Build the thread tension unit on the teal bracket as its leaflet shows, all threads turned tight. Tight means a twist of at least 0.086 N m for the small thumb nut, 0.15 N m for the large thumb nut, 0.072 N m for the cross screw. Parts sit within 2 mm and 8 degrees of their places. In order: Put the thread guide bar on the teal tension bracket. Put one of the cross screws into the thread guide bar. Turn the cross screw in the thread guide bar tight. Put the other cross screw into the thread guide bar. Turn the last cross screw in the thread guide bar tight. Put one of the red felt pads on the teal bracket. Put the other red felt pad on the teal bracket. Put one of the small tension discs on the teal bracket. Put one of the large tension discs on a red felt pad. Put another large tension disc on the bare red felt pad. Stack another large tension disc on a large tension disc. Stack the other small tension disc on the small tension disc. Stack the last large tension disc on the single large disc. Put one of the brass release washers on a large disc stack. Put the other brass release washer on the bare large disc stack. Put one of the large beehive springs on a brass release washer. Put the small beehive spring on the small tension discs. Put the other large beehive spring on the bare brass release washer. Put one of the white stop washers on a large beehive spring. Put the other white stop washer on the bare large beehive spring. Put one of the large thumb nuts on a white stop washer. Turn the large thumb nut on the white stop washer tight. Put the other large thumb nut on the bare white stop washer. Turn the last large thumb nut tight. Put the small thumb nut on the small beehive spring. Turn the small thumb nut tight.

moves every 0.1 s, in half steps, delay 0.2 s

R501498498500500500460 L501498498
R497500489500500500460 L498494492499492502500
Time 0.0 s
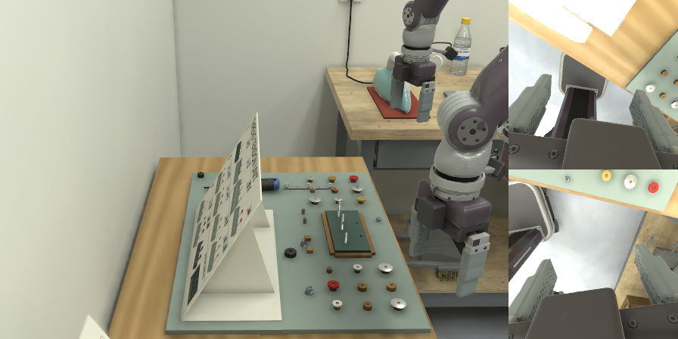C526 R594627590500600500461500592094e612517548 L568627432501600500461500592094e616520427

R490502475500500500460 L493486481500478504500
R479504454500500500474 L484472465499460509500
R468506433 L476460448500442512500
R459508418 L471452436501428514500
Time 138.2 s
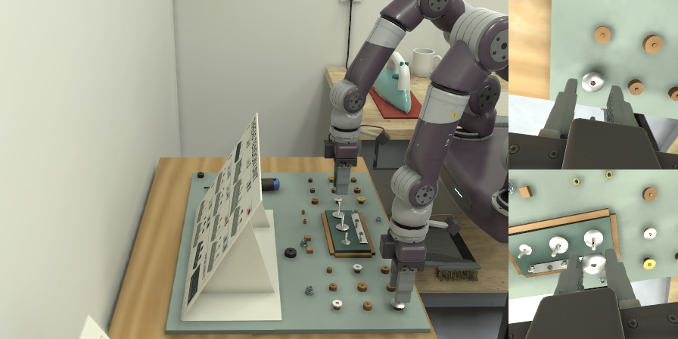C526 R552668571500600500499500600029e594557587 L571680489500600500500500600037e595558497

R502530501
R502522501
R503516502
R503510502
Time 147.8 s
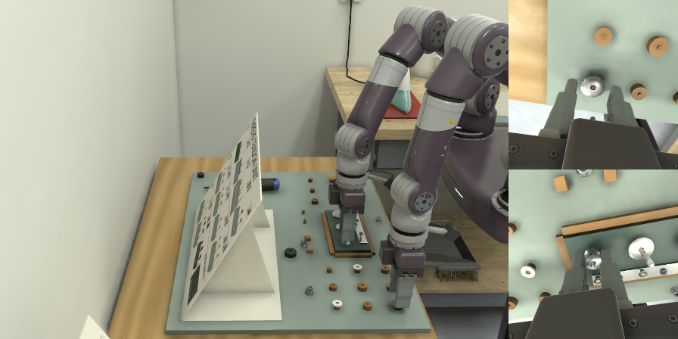C526 R552682542500600500499500600019e588571568 L571685489500600500500500600037e593560496

R501506503 L503502502499500502488
R501504503
R502504501500500500510
R502502501500500500508
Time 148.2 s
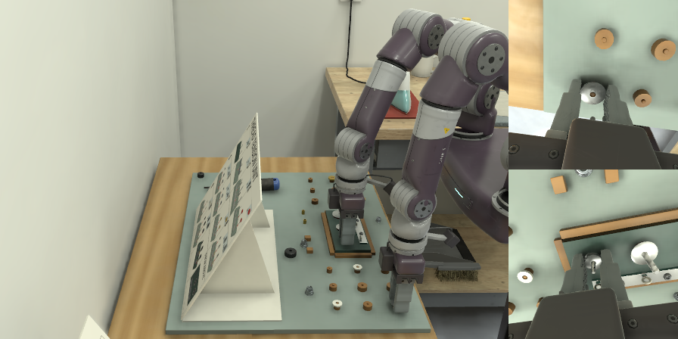C526 R552685542500600500499500600019e587572568 L572687489500600500500500600029e590563495

L501496503500500500493
L501496503500500500504
L502498501
hold
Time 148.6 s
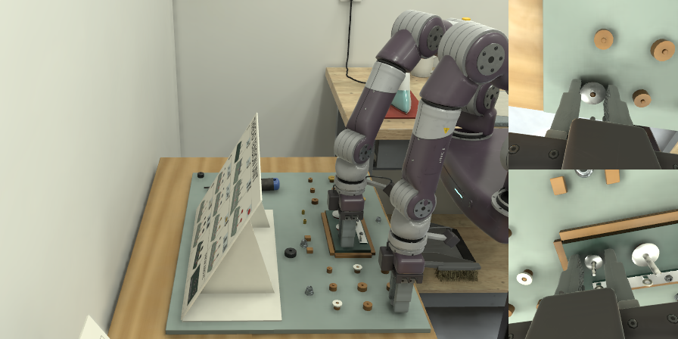C526 R552685542500600500499500600027e587573567 L571687489500600500500500600029e590563495

hold
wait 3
R501492503 L502492501
R501482503 L501486506
R503460507 L496484526
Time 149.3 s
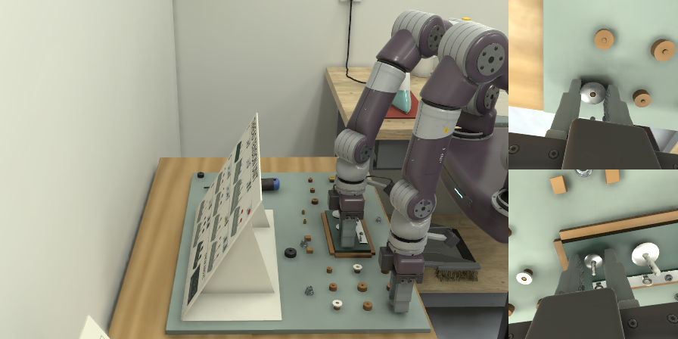C526 R552685542500600500499500600027e587573567 L571687489500600500500500600029e590563495

R503442514500500500503 L489482549
R503438544 L484478572
R502446577 L479476588502500501500
R503470598 L476474596
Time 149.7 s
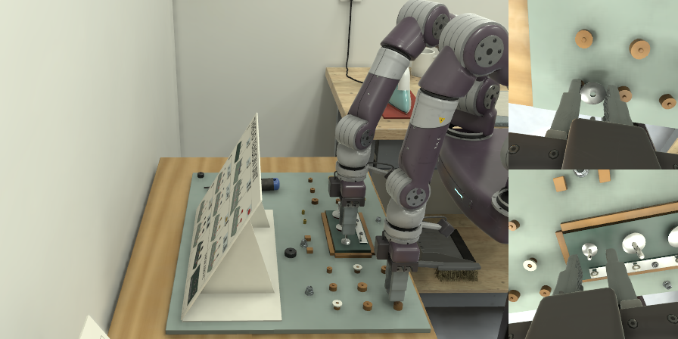C526 R553676544500600500499500600030e589568570 L570684495500600499500501600029e591561499

R503496610 L475474598
R505508614 L474474596503498499500
R504510613502500501500 L474474596
R504510613 L475472598
